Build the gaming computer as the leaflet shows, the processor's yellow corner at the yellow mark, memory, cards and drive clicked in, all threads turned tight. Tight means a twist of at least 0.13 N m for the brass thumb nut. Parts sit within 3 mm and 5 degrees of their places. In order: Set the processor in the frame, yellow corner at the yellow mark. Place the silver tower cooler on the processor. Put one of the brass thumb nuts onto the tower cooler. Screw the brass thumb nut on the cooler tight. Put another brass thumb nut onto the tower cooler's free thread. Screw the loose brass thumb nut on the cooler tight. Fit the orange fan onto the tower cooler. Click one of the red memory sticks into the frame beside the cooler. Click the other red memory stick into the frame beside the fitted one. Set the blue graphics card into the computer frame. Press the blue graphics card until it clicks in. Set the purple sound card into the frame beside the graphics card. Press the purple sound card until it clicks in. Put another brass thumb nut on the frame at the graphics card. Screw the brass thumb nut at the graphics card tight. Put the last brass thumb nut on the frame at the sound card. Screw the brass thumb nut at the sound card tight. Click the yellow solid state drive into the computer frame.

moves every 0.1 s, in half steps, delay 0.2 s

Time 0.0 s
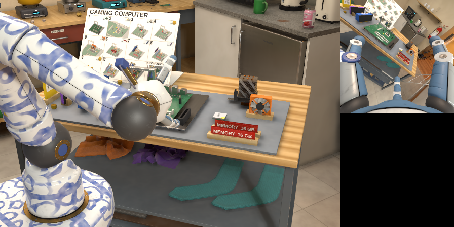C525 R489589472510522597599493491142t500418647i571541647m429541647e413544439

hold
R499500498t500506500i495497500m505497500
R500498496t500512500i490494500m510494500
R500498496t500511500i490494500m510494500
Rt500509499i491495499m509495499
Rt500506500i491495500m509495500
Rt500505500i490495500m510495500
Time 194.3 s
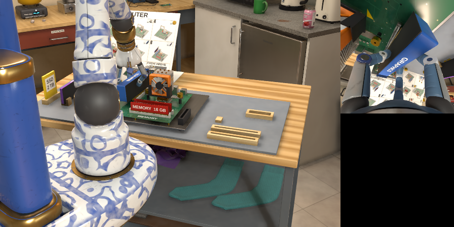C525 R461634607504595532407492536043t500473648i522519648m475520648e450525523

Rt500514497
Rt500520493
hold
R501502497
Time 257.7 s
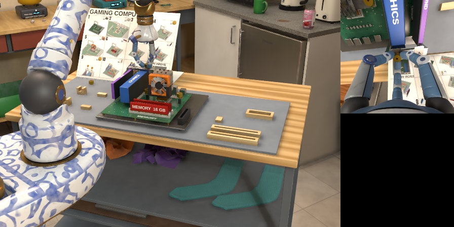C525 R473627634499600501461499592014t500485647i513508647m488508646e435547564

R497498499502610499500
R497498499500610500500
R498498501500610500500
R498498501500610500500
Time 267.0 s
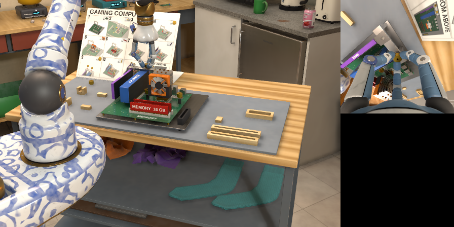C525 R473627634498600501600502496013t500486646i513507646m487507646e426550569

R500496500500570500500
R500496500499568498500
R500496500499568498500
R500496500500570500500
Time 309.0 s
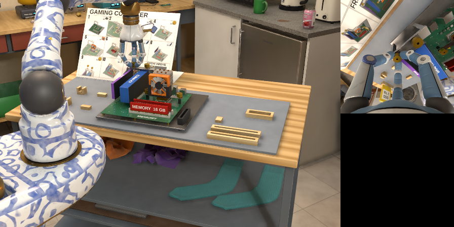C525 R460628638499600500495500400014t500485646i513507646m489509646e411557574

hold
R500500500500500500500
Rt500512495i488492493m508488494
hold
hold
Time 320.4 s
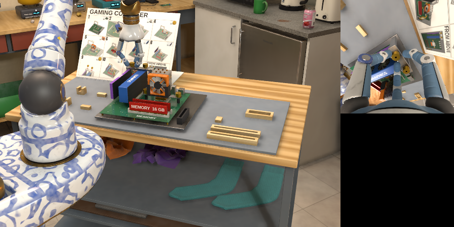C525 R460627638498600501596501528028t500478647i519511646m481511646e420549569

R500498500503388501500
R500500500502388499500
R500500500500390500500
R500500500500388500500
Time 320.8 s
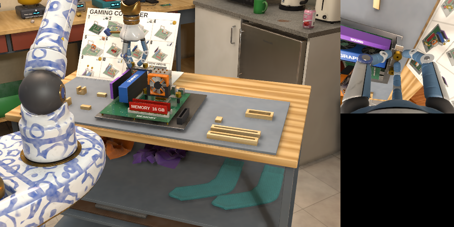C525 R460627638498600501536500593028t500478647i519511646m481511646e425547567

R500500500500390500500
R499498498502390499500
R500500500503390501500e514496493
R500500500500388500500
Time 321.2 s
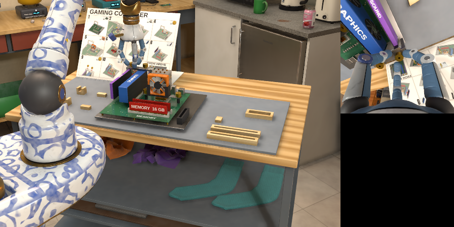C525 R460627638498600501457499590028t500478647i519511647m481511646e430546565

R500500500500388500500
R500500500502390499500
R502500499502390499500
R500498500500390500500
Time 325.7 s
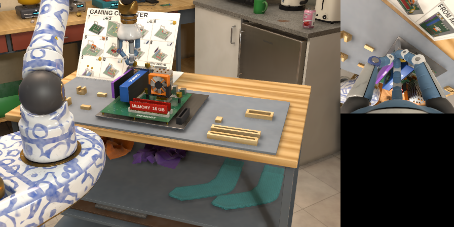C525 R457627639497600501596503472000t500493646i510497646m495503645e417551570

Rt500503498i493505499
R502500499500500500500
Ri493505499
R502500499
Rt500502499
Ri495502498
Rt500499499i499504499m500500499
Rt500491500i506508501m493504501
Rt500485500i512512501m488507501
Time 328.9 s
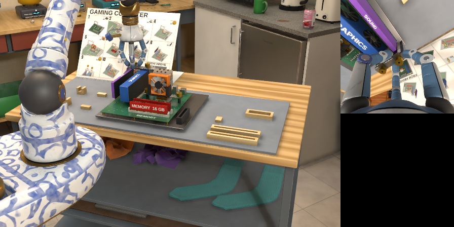C525 R460628638500600500474500596030t500477646i518511647m476506646e428546565

R493500504499388503500i501500500m506508501
R491498505499388503500m507512501
R489498505501388502500m507517502
R488498508503386501500m508522503
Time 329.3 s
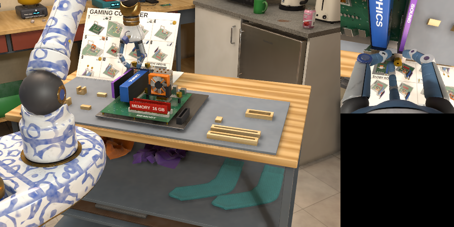C525 R461628637500600500418500557030t500477646i519511647m477495644e431546564

R490498516503384501500t500500501m511527503
R495502503498384501500m510517500
R497498495498388501500m510513498e516500496
R500500500501422502500m501498499
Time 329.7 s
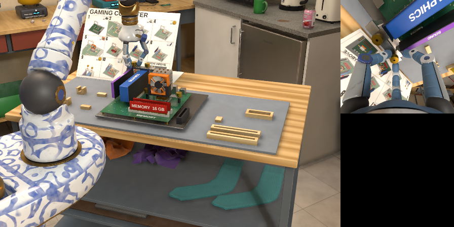C525 R459628639500600500405500469031t500477647i519511647m482516647e436545562

R498502501501468502500t500502499m497493500
Rt500502499m496492500
R498500501500500500500t500503499
R498500501
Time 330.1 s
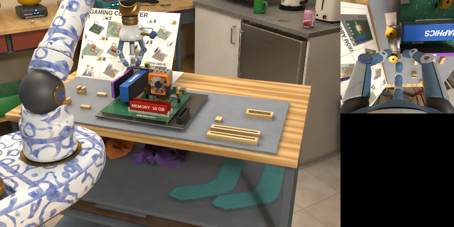C525 R459628638499600501422500438030t500476647i519511647m482514647e438545562

Ri499499500m501499500
R500500500t500502499i496497500m504497500
R500500504t500501499
Ri495498500m504497500
R501500502500504500500i495498500m504497500
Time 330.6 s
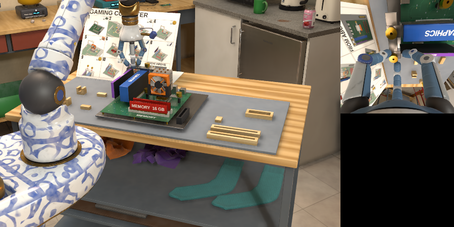C525 R459628639499600501421500438026t500477647i517510647m483510647e438545562

R500500500500538500500i495498500m504498500
R500500500500580500500i495497500m505498500
R500500500500606500500i495497500m505498500
R500500500500614500500i498500499m501499499
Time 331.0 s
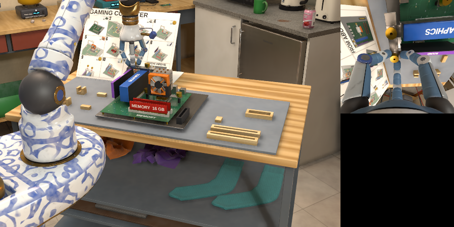C525 R459628639499600500411499454019t500477646i513507647m487507647e437546563

R500502500500614500500t500504499i494498497m505495497
R503502501499614498500t500508497i489495493m510492493e473504509
R504500500499614498500t500510496i486493491m513489491
R507500501501616497500m511488492
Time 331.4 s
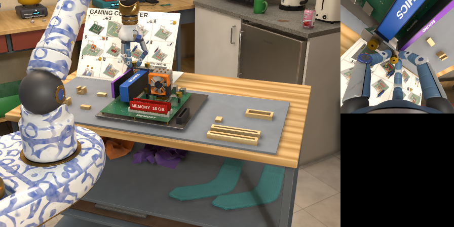C525 R458628639499600500405499532015t500479646i511505647m491510647e432546564

R509498500502614499500
R509498500502614499500i488497494
R510498497500616500500t500504499m503488496
R511496495499616498500i492499497
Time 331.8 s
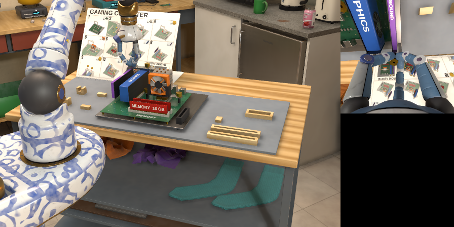C525 R458628640499600500460499591004t500486643i505499642m501510642e428547566

R511496495499616498500i491499496e475508508
R510500493500614500500t500504499i490499496m498488499
R510502493500614500500
R512502492499582498500t500505498i489500496m496488500
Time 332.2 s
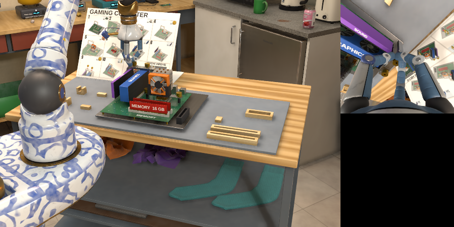C525 R458627640499600500540500592006t500486644i506497642m507510639e423548568

Rm495488501
Rt500507497m495488501
R510506493498502501500
R510506493t500498502i500508504m484495508
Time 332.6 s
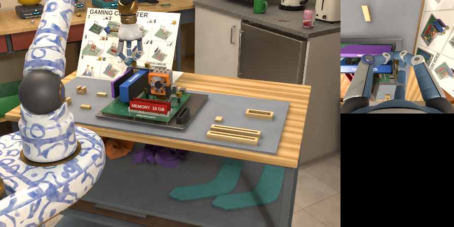C525 R458627640499600501576500564008t500485645i506495643m510509638e422549568

Rt500500502i498506504m486494508
R502500499500500500500t500502501i498506503m485495507
Rt500505500m485495507
Rt500506499i498505501
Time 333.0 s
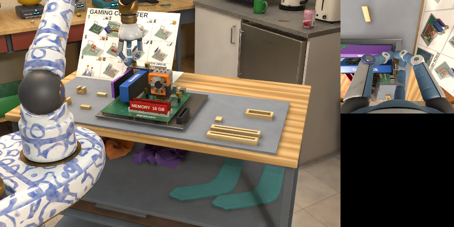C525 R458627640499600501577500564011t500483647i508495646m510509639e422549568

Rt500507499
Rt500507499m487496505
R502500499500500500500t500507499
Rt500508498i498503501m487496505
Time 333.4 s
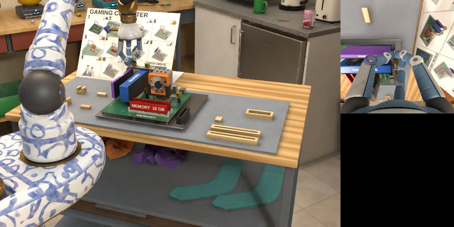C525 R457626641499600501577500564007t500486648i508496646m507509641e422549568

Rt500505497i496501499m487497503
Rt500506496i494498497m490495501
Ri495496497m492497502
Rt500503498i499498499m490499504
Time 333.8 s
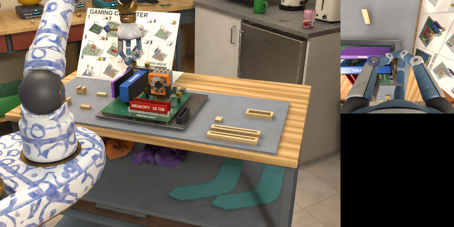C525 R457626641499600502577500564004t500489648i508498648m504509641e422549568

Rt500495499i508503500m483503505
Rt500490499i515507500m477507505
Rt500490499i515508500m475507506
Rt500493500i508509500m473507508
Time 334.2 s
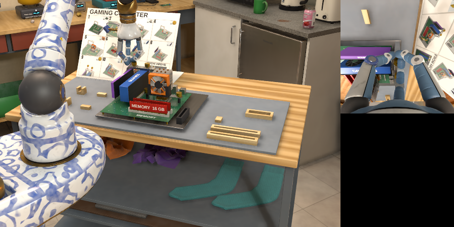C525 R457627642498600502577500564011t500484647i514500647m501510639e422549569

Ri502507500m471506509
Rm469506510
Ri499502500m466506511
Rt500501500i499501500m464506511
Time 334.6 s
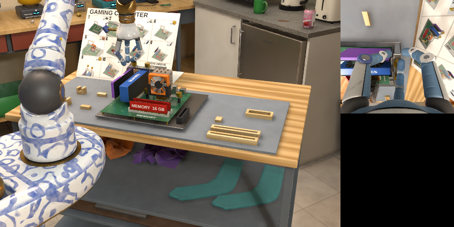C525 R456627642498600502576500564023t500477647i521509647m498512639e421549569

Rm461506512
Ri499501500m458506511
R516500487m455507511
Ri499501500m453506510
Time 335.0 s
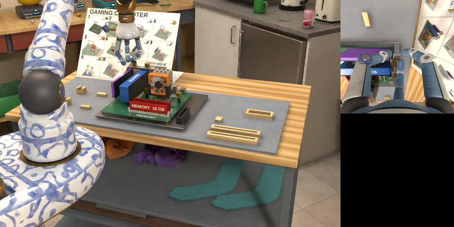C525 R455626642498600502576500565022t500478647i521510647m496512641e421549569

Rm450507509
R520502486497500499500m448507508
R523506484496466497500m446507507
R528510481496424497500m444507506
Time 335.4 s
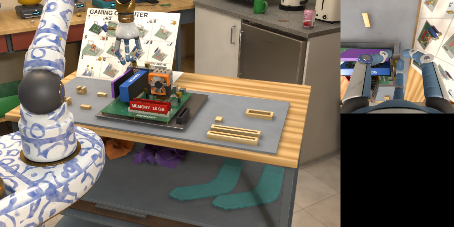C525 R455626643498600502576500565023t500478647i520511647m494512642e421549569

R530512480496400497500m441507506
R534514483496392497500m441509506
R534516487497392499500m441509505
R533518490497390499500m442507504
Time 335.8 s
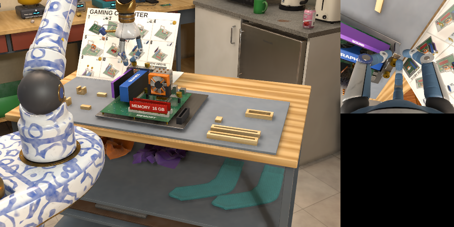C525 R456626642498600502530499595022t500478647i520511647m493510643e424548568

R530518493497390499500m445505503e525506501
R504502500498390501500m516495499
R499502498500390500500i497496499m539495499
R504502498500390500500i498495499m538495498
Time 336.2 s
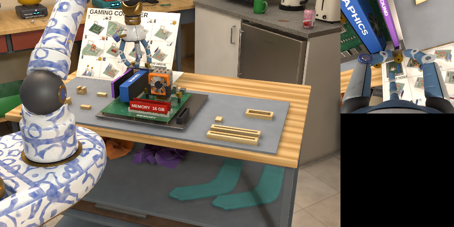C525 R461628640499600500444499583056t500478647i520514647m442515649e431548566

R505500504502390499500t500504499i496496498m498510498
R506500512502390499500t500508497i491495496m489511498
R506500515503386501500t500502499i501501500m506500499
R502500517503386501500m519492498
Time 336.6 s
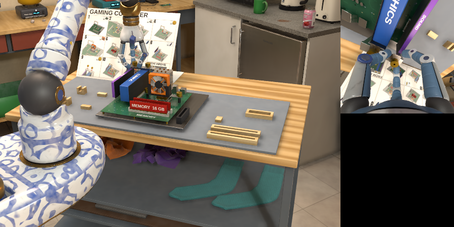C525 R460628638499600499402499520038t500478647i516509645m464519648e435547564

R499502512503388501500m518490499e514502497
R499502503501392502500t500497502m508495499
R498502501501426502500t500497502
R496504505500466500500m504498499
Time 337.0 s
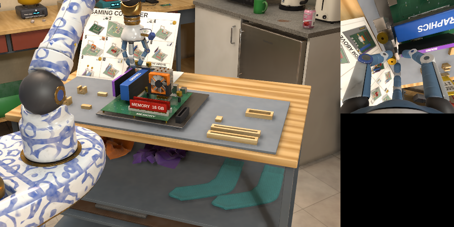C525 R461628640499600500417499444030t500479646i519511646m478512648e439548564

Rm507498498
Rm509498497
R491504509501498502500i499500501m507499498
R489502510t500499500i496498500m505499498
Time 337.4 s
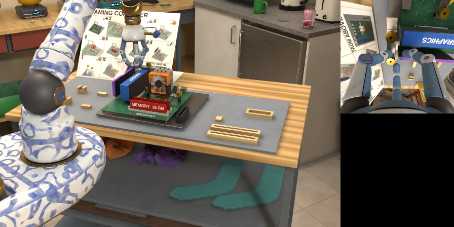C525 R462628639500600500426500432031t500479646i519511646m475512648e440547563

R487500514
Ri495497500
R487500514501500502500i496498500m504499499
R487500514503536501500i496498500
R487500514503582501500i495497500
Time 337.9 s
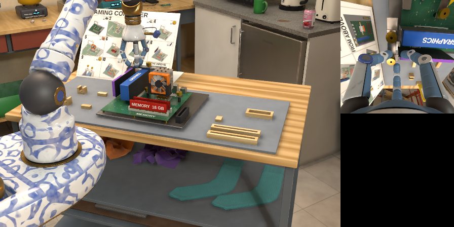C525 R462628639500600499426499433028t500479646i515508647m475513648e440548564

R489500510503610501500
R496500502500618500500t500501500i495497500
R497500499500620500500t500501500i495497500
R498500501500620500500i495498500
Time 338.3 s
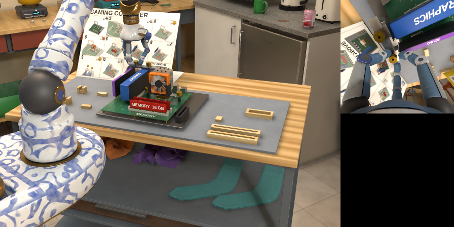C525 R460628641499600500401499485024t500476647i510505647m479512647e437548565

R503500501500618500500t500502499i496500498m503495498e475502508
R504502500499620498500t500508496i490496493m511490494
R501502502499620498500t500514494i482492487m518489490
R504500500499618498500t500514494i478491485m520486489
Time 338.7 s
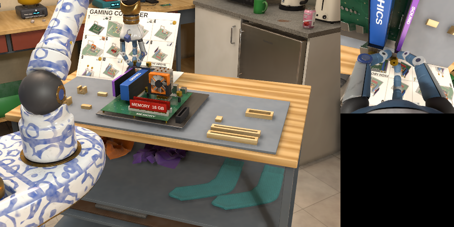C525 R459628641498600500433499574019t500480645i509502647m481514646e431549567

R507498496499620498500t500508497i481492487
R507498492499622498500
R506498490499620498500i485496490m511481491
R506496490499620498500m509481492
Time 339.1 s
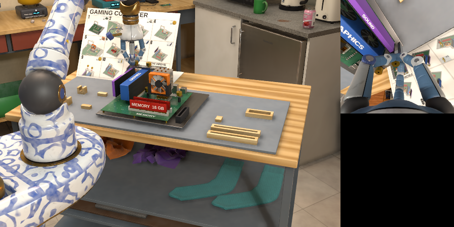C525 R459628642498600500502500600007t500490641i502497642m490518644e428550568

R506496490499622498500e477506507
R508496489499622498500t500507497i484495490m505478493e475508508
R507494487499588498500i483495490m502478495
Rt500510496
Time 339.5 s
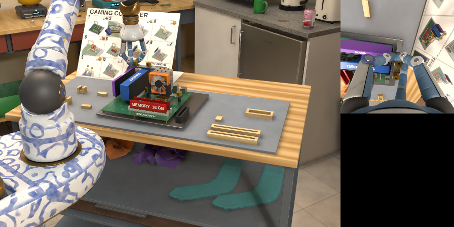C525 R459628643499600500577501564010t500487643i503497642m502521640e425551570

R506496486500510500500t500511495
Rt500512495i481496488m493482501
R505500488t500505498i487500494m486486506
R501498497500500500500t500499501i495505500m478491510
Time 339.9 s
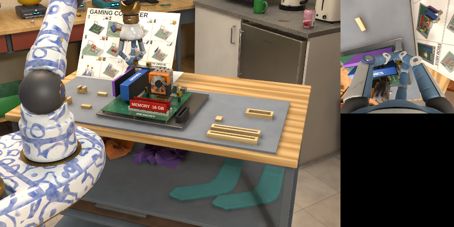C525 R459628643498600500591501542010t500486644i504496644m510516635e423552571

Rt500498501i496506500
Rt500499500
hold
Ri496504499m482491508
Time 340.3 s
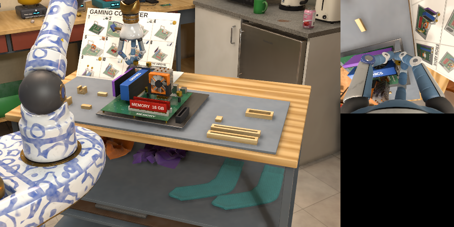C525 R459627643499600501591501542010t500483646i504497645m507516637e423553571

R501498497500500500500t500507497i488500494m489487504
Rt500513494i482496488m495483500
Rt500513493i481495487m498483498
Rt500511494
Ri483495488m499486498
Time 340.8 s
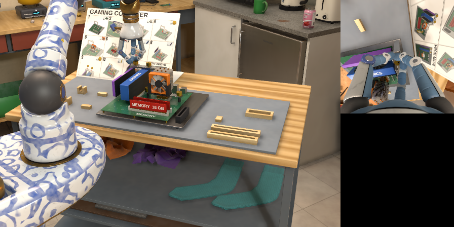C525 R459627644499600501591501542006t500487644i502497644m505514638e423553571

Rt500507495i487498490m497487499
Rt500499499i500506498m490492504
Rt500491501i514514502m481497507
Rt500489503i518516504m477499509
Rt500492503i516516504m473499509
Ri508509502m470499510
Ri502503500m466499510
